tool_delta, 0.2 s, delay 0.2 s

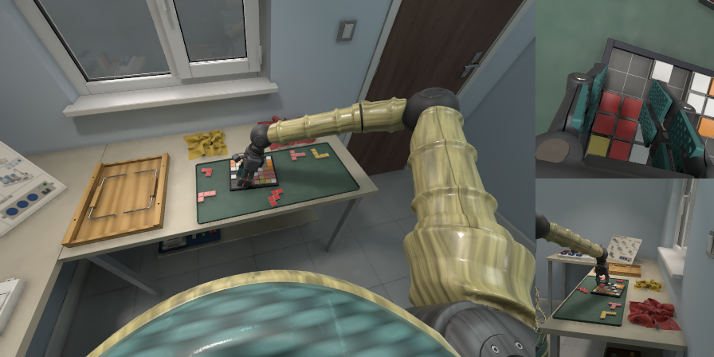R -107 658 584, -38 92 -6, -15 1 99, 48. Camera 702, 0 75 66, 100 0 0

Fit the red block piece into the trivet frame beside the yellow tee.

R499500500500500500515
